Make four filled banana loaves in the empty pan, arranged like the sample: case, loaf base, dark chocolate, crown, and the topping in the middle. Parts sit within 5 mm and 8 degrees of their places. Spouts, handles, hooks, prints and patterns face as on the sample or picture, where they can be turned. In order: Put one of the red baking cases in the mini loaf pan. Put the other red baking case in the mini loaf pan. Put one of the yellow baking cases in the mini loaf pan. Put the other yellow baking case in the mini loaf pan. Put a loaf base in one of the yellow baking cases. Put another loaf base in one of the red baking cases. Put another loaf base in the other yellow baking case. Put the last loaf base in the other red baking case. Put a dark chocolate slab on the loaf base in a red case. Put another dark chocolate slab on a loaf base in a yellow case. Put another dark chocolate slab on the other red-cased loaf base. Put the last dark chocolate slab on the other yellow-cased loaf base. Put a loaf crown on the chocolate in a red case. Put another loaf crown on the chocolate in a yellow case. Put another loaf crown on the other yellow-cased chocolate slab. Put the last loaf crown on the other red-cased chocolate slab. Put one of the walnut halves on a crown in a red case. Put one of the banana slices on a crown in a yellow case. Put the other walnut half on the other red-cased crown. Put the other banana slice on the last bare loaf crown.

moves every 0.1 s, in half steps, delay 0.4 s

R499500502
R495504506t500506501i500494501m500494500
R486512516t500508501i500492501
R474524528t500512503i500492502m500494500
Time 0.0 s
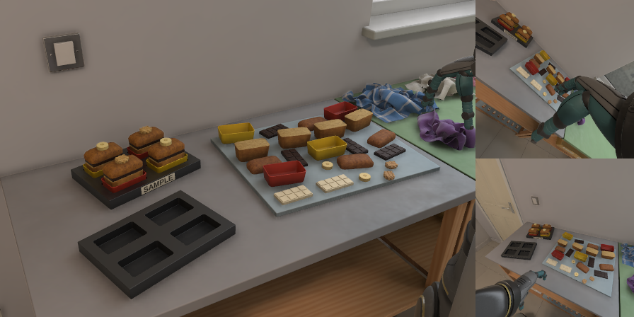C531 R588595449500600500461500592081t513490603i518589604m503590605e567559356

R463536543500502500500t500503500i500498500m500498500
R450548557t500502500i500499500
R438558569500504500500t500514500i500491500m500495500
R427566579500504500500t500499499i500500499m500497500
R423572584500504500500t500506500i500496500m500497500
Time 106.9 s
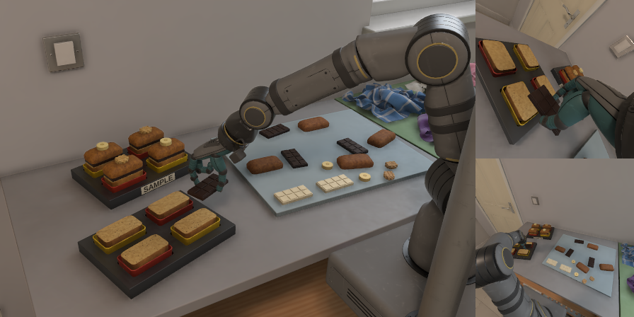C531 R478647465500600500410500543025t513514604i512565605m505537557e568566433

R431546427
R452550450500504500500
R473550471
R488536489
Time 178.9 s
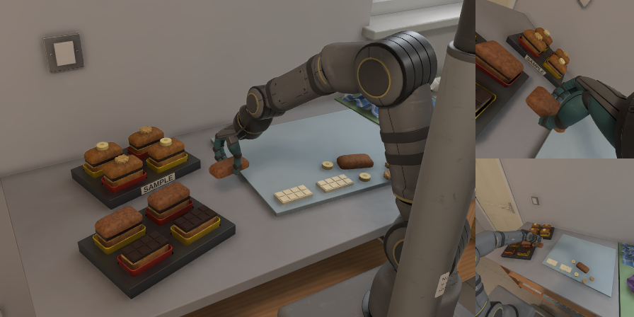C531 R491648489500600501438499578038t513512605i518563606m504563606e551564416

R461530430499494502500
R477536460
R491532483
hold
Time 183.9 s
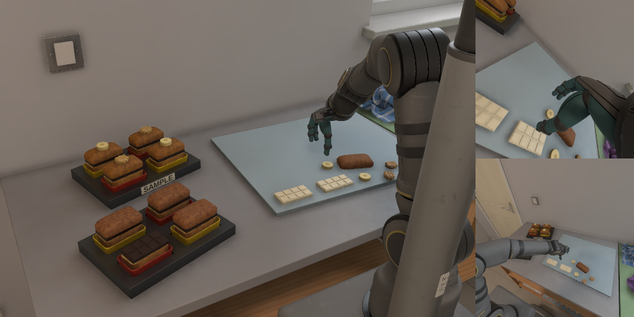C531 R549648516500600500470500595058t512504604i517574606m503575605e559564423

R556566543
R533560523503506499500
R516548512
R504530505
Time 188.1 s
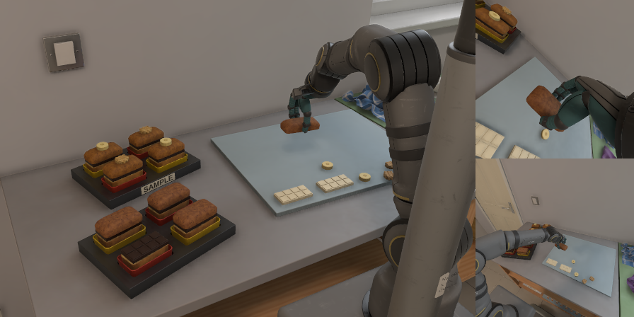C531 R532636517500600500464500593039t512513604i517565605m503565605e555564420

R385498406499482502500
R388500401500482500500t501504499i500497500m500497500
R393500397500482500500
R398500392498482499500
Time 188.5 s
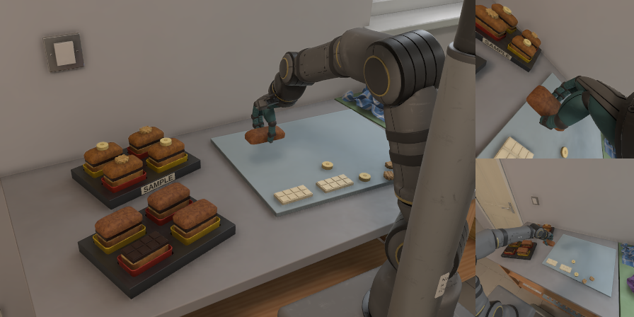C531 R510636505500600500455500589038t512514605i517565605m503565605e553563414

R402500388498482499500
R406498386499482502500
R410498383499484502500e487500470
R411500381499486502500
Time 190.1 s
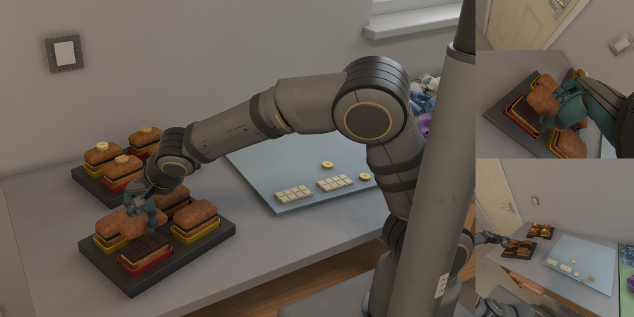C531 R453651439500600500430500571037t513514604i517564605m503564605e537568395

hold
hold
hold
hold
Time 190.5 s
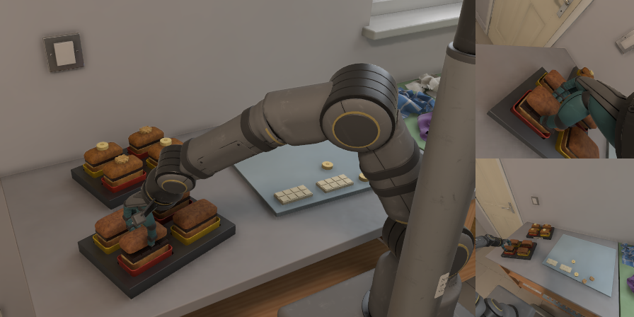C531 R453656439500600500429500571037t512514604i517564605m503564605e535569395

R503498504
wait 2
R501508503
R503518502501502498500t500503500
R503518502t500501500i500499500m500499500
R502512501t500499500i500501500m500501500
R502506501t500499500i500502500m500502500
Rt500498500i500503500m500503500
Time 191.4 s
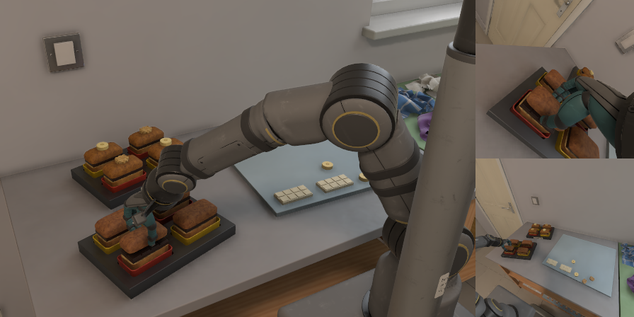C531 R453656439500600500429500571037t512514604i517564605m503564605e535569395

Rt500497500i500503500m500503500
Rt500494500i500506500m500506500
Rt500493500i500507500m500508500
Ri500506500
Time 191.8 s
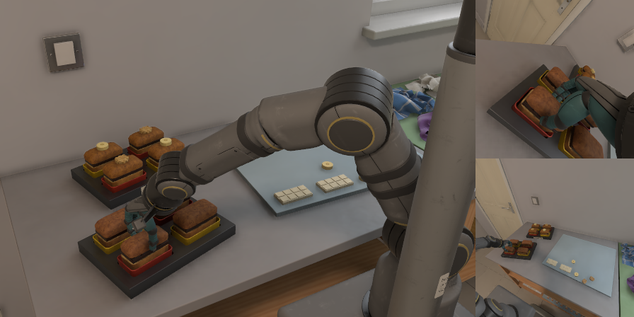C531 R453659439501600501430500571040t512513605i517565605m503565606e533570394

Rt501496500
hold
hold
hold
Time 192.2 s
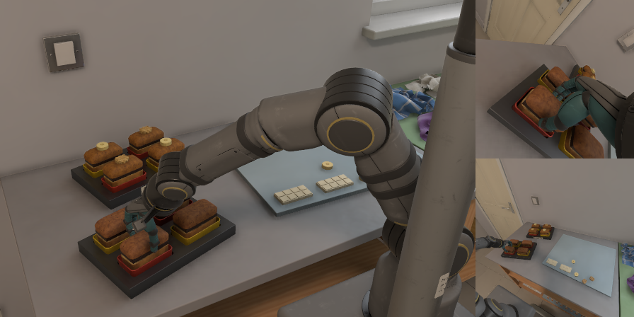C531 R453659439501600501430500571052t512507605i518571605m503572606e533570394

hold
R501484503
R503466504t500503500i500497500m500497500
R515450511t500505500i500495500m500495500
R535442520
R566450537500498500500t500504500i500495500m500495500
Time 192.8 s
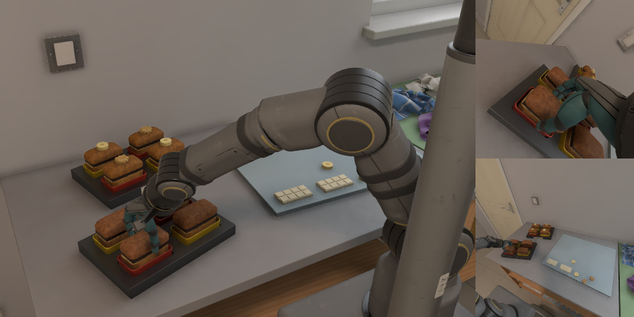C531 R453658439501600501430500571057t513505605i518573605m503574606e534570394

R593464554t500504500i500495500m500495500
R614478566500496500500t500504500m500495500
R623488571500496500500t500504500
R627494571500494500500i500498500
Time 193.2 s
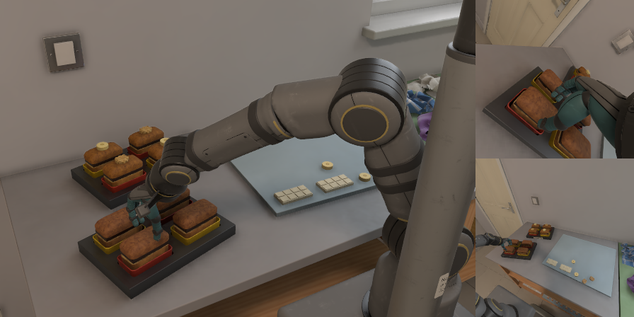C531 R457650441501600501430500571047t513509605i518569605m503569606e541566396

R629498572498494499500t500501500i500499500
R629500572498492499500t500501500
R628500574498490499500
R628500574500488500500e598504530
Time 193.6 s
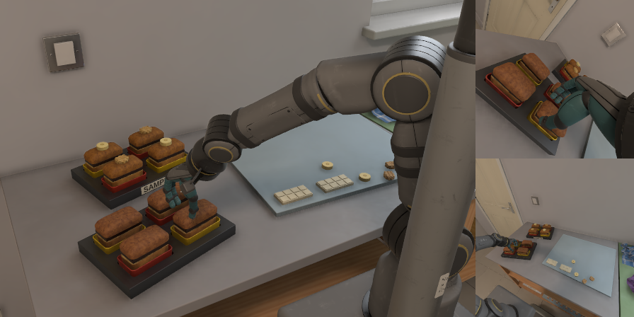C531 R474647451500600501428499570040t513513605i517565605m503565606e552562401

R628498574500486500500e606514536
R628500574501484498500e615524544
R628502574499480497500e620536544
R628502574499478497500
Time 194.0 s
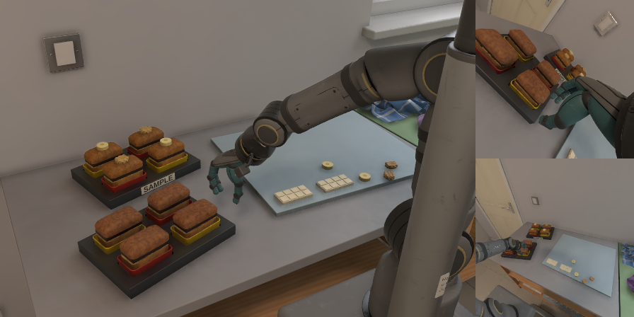C531 R497647464500600501425500566038t513514605i517564605m503565606e571560407

R626502573498474499500
R628502574500472500500
R629502572500470500500
R629502572501468498500
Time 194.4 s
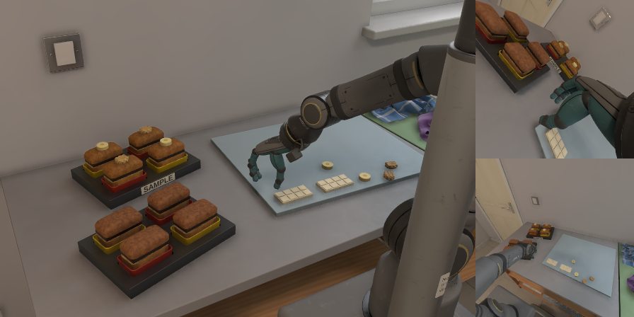C531 R518647476500600501418500557038t513514605i517564605m503565606e591565414

R628502574501466498500
R626502573499464497500
R626502573499462497500
R626502573499462497500
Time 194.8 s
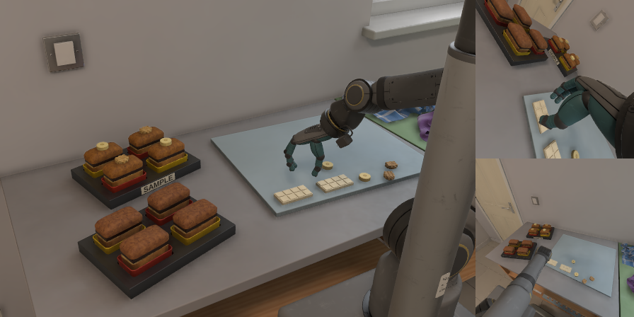C531 R536647487499600500411499545038t513514605i517564605m503564606e606574418

R626502573500464500500
R626506573500466500500
R626514570500468500500
R620530567501470498500
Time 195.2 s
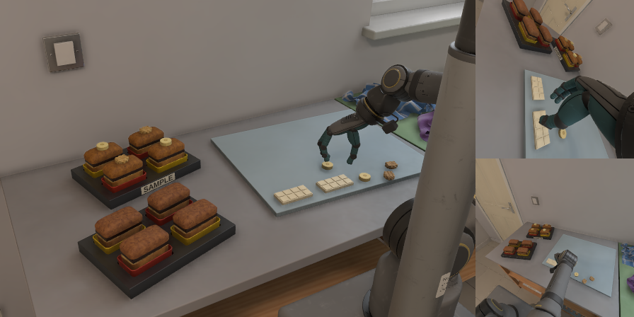C531 R557647498500600500403500526038t513514605i517564605m503564606e617588424

R607544562499472497500
R583558549499478497500e467550564
R558564535499484497500e470540550
R532558520501492498500e481524530
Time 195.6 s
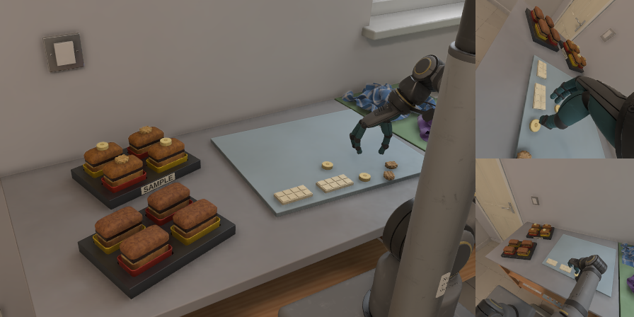C531 R581649512499600500400499505038t513514605i517564605m503564606e618602436

R516546512e487508516
R506530506
R501514503
hold
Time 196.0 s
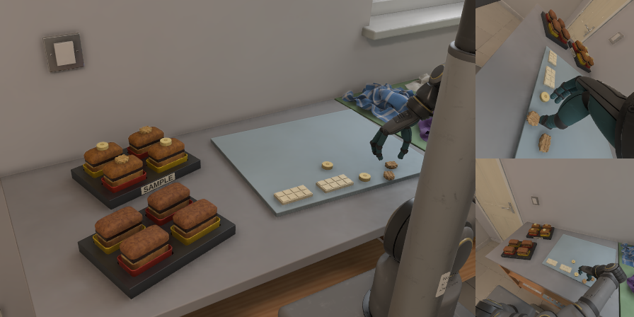C531 R592659518500600499400500494038t513514605i517564605m503564606e613609445

hold
hold
hold
hold
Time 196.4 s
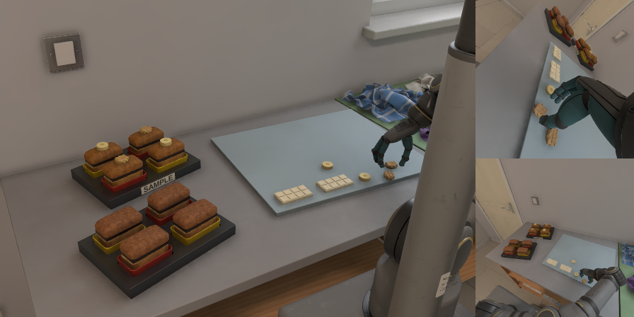C531 R593663519500600500400500494038t513514605i517564605m503564606e613610446

R498500499
R497500498
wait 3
R499514502
R499528502
R500538500
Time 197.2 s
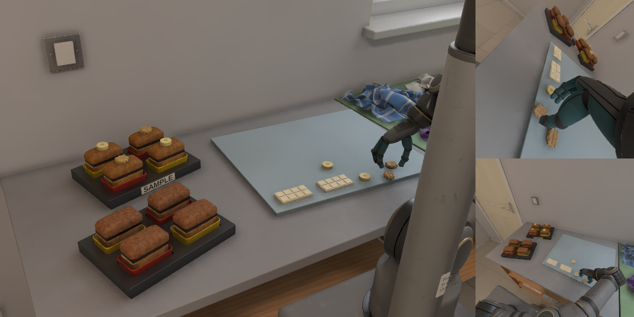C531 R593663518500600500400500494038t513514605i517564605m503564606e613609446

R500538500t500503500i500497500m500497500
R500528500t500505500i500495500m500494500
R500518500i500495500
Rt500505500i500495500m500494500
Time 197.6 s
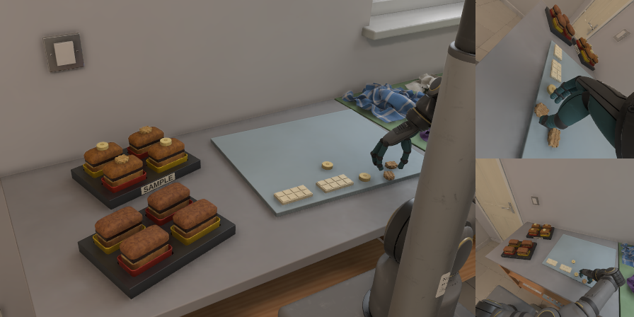C531 R593667519500600500400500494038t513514605i517564605m503564606e613611446

Rt500505500i500495500m500494500
Ri500495500m500494500
Rt499505500i500495500m500494500
Rt500502499i500499499m500499499
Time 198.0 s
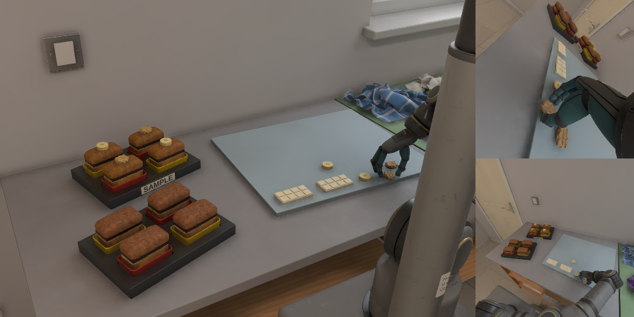C531 R593670519500600500400500494028t513518605i517559605m503559606e613613446

Rt500505499i500498499m500499499
hold
Rt500506499i500496500m500497500
R497492501m500497499
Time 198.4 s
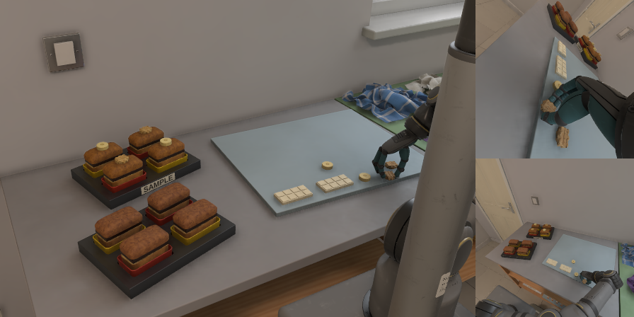C531 R593670519500600500400500494022t513520605i517555606m503554606e613613446

R497476501
R496454500e494472494
R491432495500504500500
R476416486500508500500
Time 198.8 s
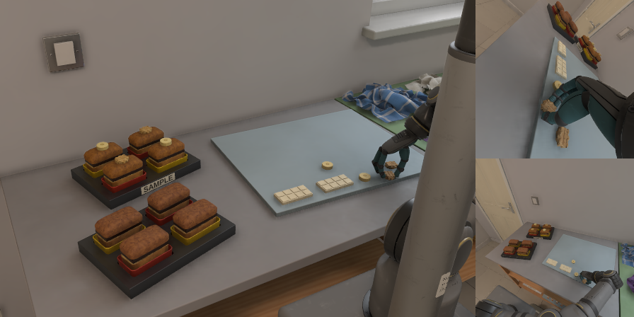C531 R593670519500600500400500494021t513521605i518555606m503554606e613613446

R453406474500510500500
R425412458500514500500
R402428445500516500500
R385450436499518502500
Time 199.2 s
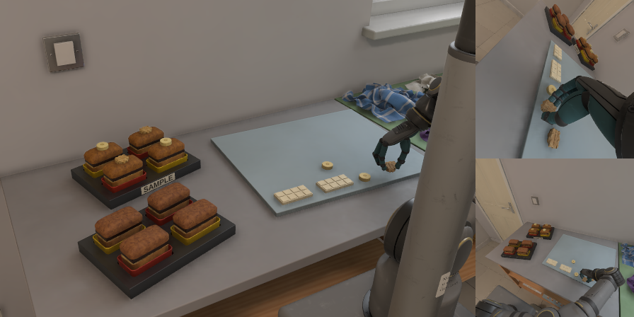C531 R592661518500600500400500496021t513521605i518555606m503554605e613607444

R377472429499520502500
R372486426499522502500e487430442
R372496426499522502500
R372500426499524502500
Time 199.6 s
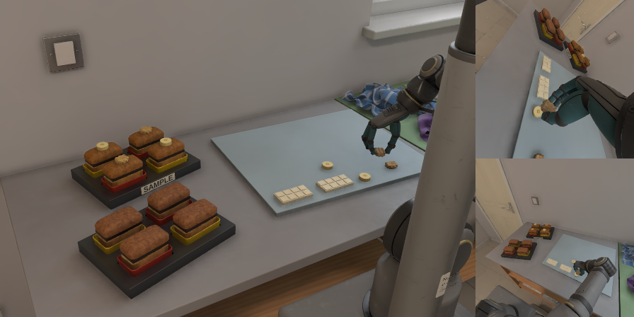C531 R578648510500600500400500504021t513521605i518555606m503554605e615595435

R372502426499524502500
R371500428500524500500
R371500428500524500500
R371500428500526500500
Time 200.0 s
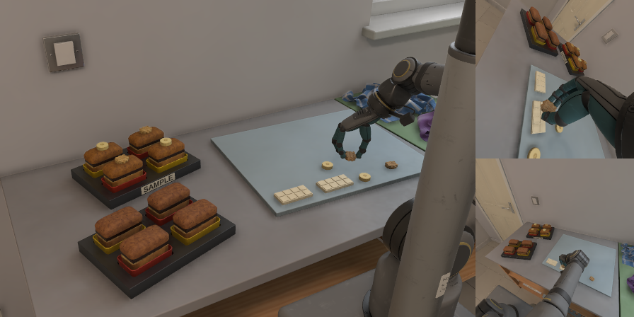C531 R557647498500600500401500517021t513521605i518555606m503554605e612584426

R373500429499526502500
R374500427499526502500
R373500429499526502500
R374500427499526502500
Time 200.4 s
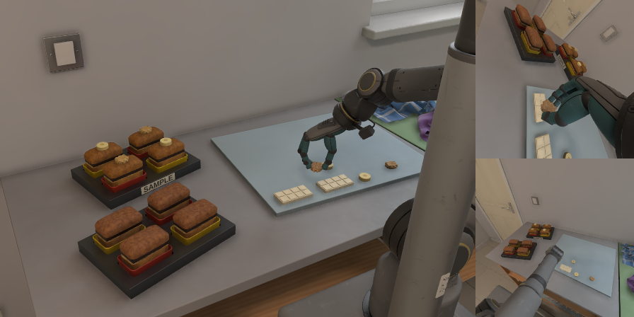C531 R536646486501600500405501530021t513521605i518555606m503554605e603573421

R373500429499526502500
R374502427502524501500
R373502429502524501500
R372502426499522502500
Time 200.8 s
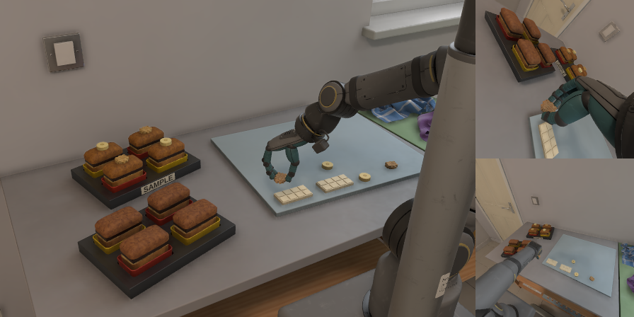C531 R515646475500600500410500545021t513521605i518555606m503554605e588565415

R372502426499522502500
R372502426499520502500
R372502426499520502500
R375502428499518502500
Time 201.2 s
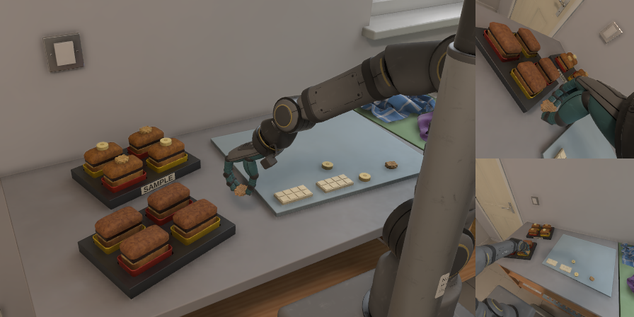C531 R494646463501600501418500557021t513521605i518555606m503554605e569560407

R379504430499516502500e403526448
R388506438499514502500e409530449
R402510445501510503500
R425516458501508503500
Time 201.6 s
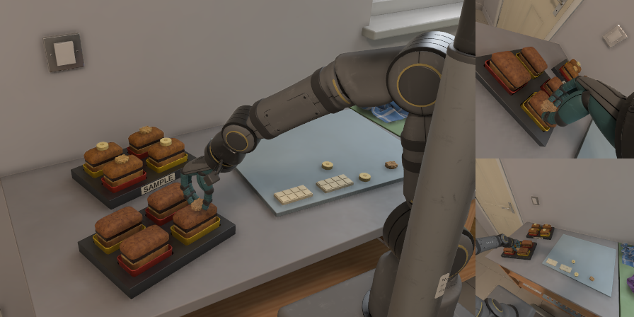C531 R476647452501600500423501564021t513521605i518555606m503554605e558561403

R451522473
R472520484
hold
hold
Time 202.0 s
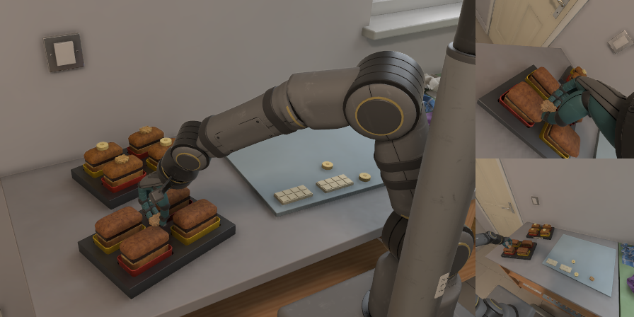C531 R458648442501600500429500570021t513521605i518555606m503554605e542565395

hold
hold
hold
hold
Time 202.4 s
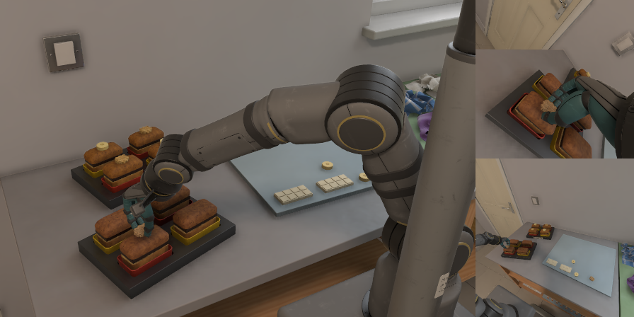C531 R453651439500600500430500571021t513521605i518555606m503554605e536568392

R503498504t501506499m500498500
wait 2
R503506502500504500500
R505512503500506500500t501504499i500497499m500499499
R504512500500506500500t500501500i500499500m500499500
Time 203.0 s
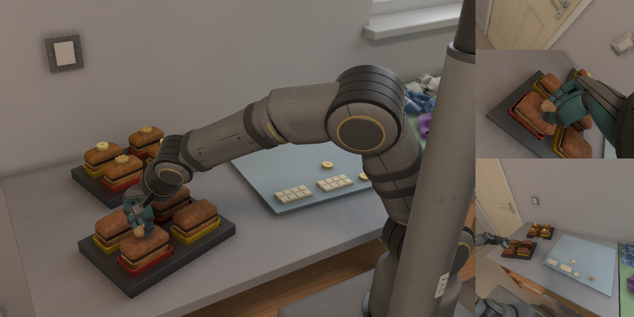C531 R453651439500600500430500571021t513521605i518555606m503554606e536568392

R503508502t500499500i500501500m500501500
Rt500499500i500502500m500502500
Rt500498500i500502500m500502500
Rt500498500i500503500m500503500
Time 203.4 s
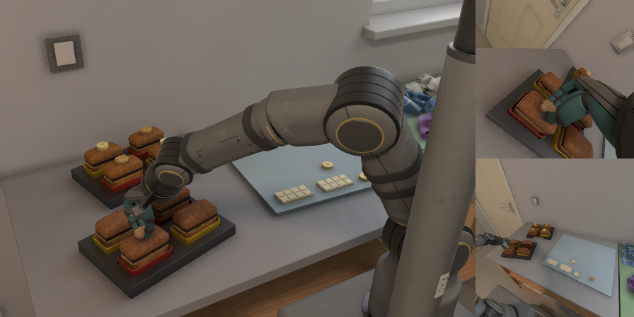C531 R453653439500600500431500573021t514521605i518555606m503554606e536569392

Rt500495500i500507500m500507500
Rt500495500i500507500m500508500
Rt499497499m500506499
Ri500502499
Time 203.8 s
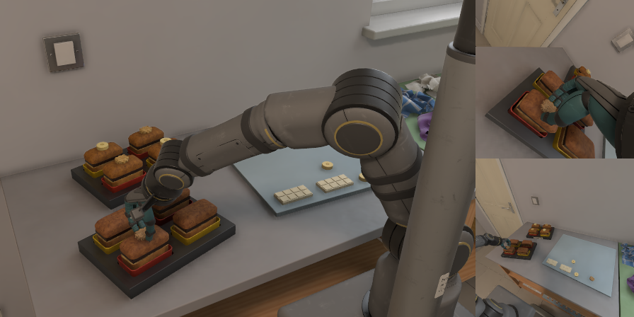C531 R453653439500600500432500573026t513519605i518557606m503557606e535569391

hold
R502490501
R502476501
R506454506t500498500i500502500m501501500
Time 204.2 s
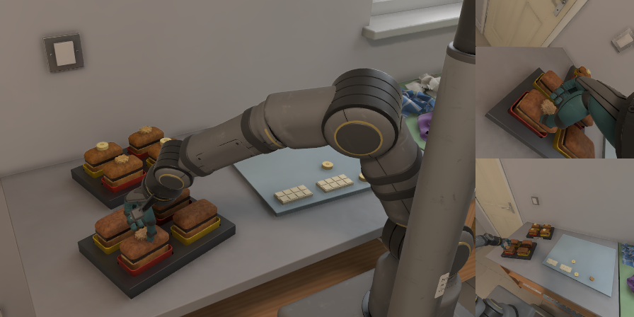C531 R453653439500600500432500573036t513515604i518564606m503564605e535569391

R511432513
R527420533
R548418557m500501500
R570430583
R585448598
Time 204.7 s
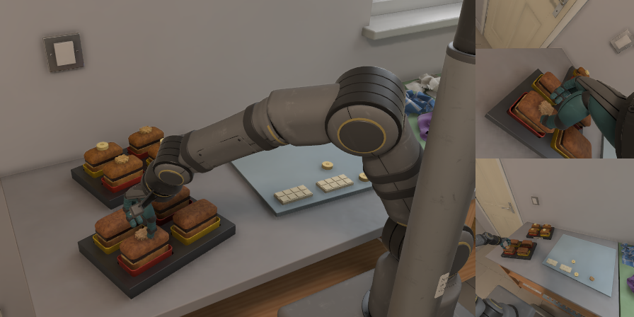C531 R453650439500600500432500573037t513515604i518564605m503564605e537568392

R594468607
R599482610
R602492612
R603498610
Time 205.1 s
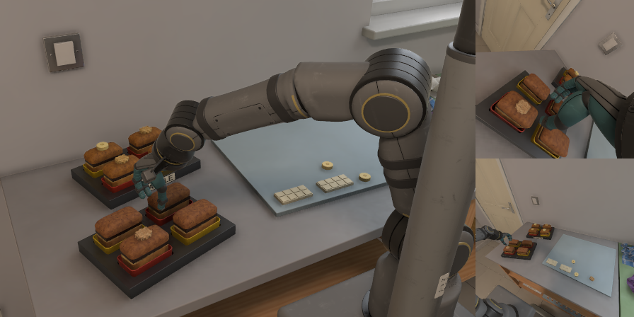C531 R459637446500600500432499573040t512513604i518565605m504565605e546564397

R607500608
R609500604
R614500600
R616500595
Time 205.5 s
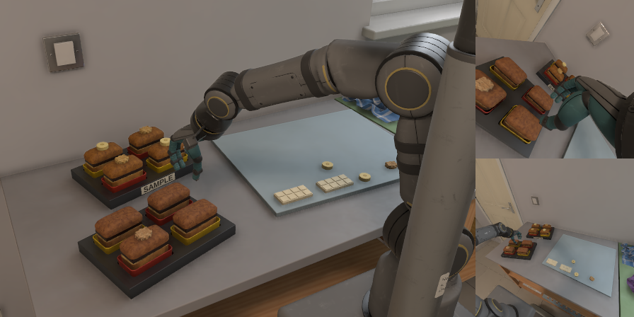C531 R477633466500600500432500573040t512513604i518566605m504566605e556561404

R621500591
R624500585
R629500581
R630498575
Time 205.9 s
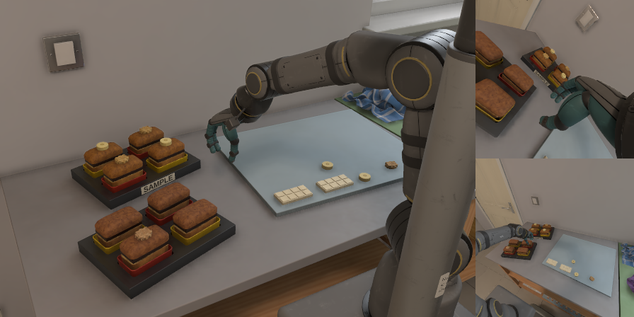C531 R492633481500600500432500573040t512513604i518566605m504566605e559560406

R634498568
R636500560e484510532
R640500553
R644500546
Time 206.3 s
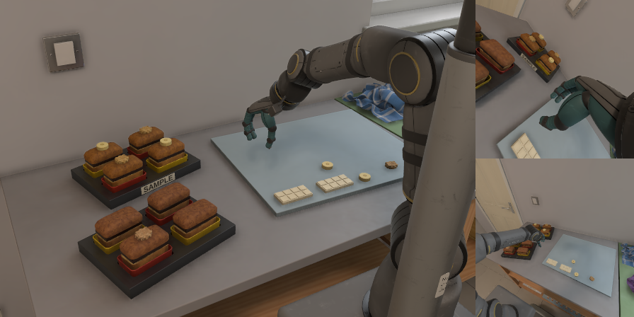C531 R515634497500600500432500573040t512513604i518566605m504566605e560561410

R644504542
R643512539498500499500
R640528537
R632550535
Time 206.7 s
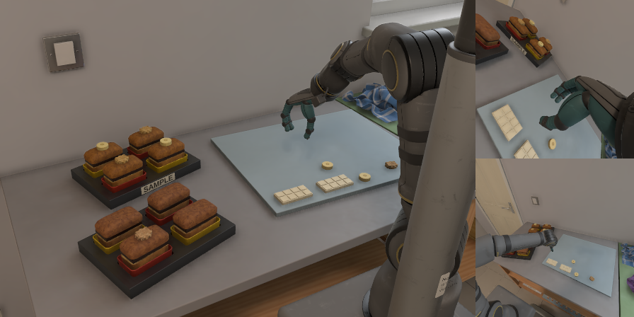C531 R534633505499600500432500573040t512513604i518566605m504566605e558562414

R616576530
R592598524
R565608518e506548575
R542604512e504544562
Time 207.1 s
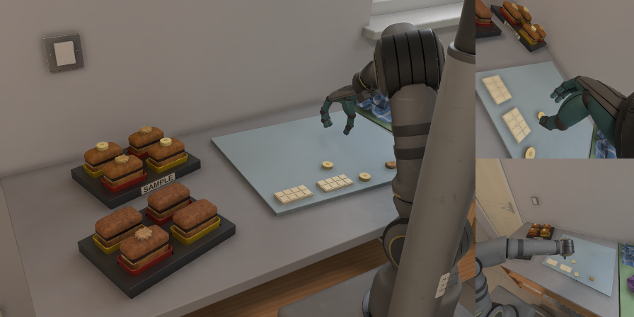C531 R558635512500600500432500573040t512513604i518566605m504566605e557565423

R522588506e501536547
R511568501
R503546499
hold
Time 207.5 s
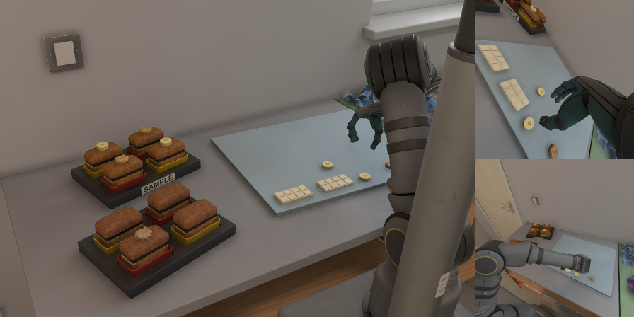C531 R575651516500600499432500573040t512513604i518566605m504566605e559574440

hold
hold
hold
hold
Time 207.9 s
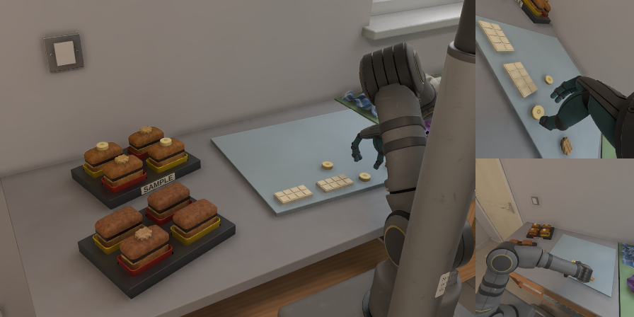C531 R577662517500600500432500573040t512513604i518566605m504566605e559577443

hold
R500500500
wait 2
R498514499
R498530499
R498540499
R500540500t500503500i500498500m500497500
R500528500t500505500i500495500m500495500
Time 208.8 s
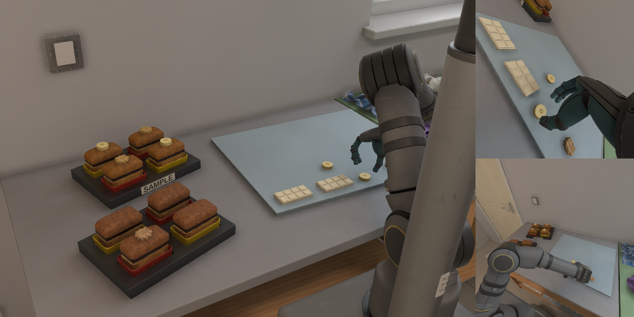C531 R577663517500600500432500573040t512513604i518566605m504566605e559578444

R502518501
Rt500504500i500496500m500495500
Rt500503500i500496500m500495500
Rt500503500i500496500m500495500
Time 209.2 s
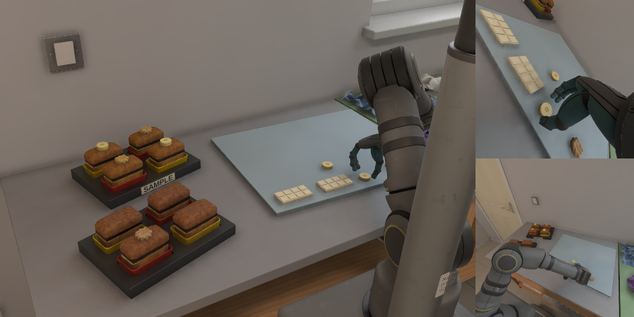C531 R577669517500600500432500573038t513514604i518565605m504565605e559580446

Rt500503500i500496500m500495500
Rt500503500i500496500m500495500
Rt500499500i500496500m500495500
Rt500501500i499500500m500499500
